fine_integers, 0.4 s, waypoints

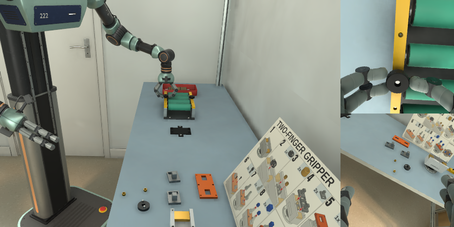R 387 -327 1003, 71 42 -56, 68 -60 41, 126, tips 0 -75 146, 12 74 147, -12 74 147. L 355 474 874, 0 0 -100, 89 46 0, 27, tips 0 24 129, 12 -21 131, -12 -18 131. Base. Camera 989 -798 1406, -39 83 -41, 90 44 3
38706,-32690,100322,-23889,-13951,-14699,12610,0,-7488,14559,1152,7363,14674,-1151,7363,14674,35545,47398,87425,-16252,-26877,-7,2654,0,2428,12942,1151,-2066,13073,-1152,-1804,13051,0,0,0

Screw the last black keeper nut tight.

38694,-32681,100334,-23893,-13944,-14695,12610,0,-7487,14560,1152,7360,14675,-1152,7360,14675,35527,47407,87433,-3030,-31306,30,3231,0,2513,12940,1151,-2378,13072,-1151,-2449,13048,5,-4,-3
